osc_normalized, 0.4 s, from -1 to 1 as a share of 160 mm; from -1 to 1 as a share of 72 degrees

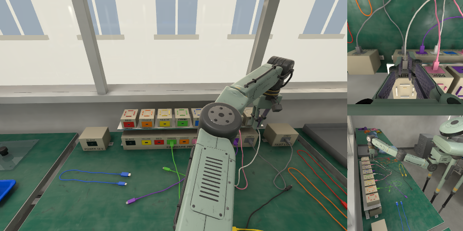R 885 -188 161, 5 2 -100, -28 96 1, 12. Base. Camera 242 22 568, 82 21 -54, 25 -97 0

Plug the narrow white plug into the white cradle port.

[0.022, 0.011, 0.002, 0.000, 0.000, 0.000, 1.00, 0.000, 0.000, 0.000]
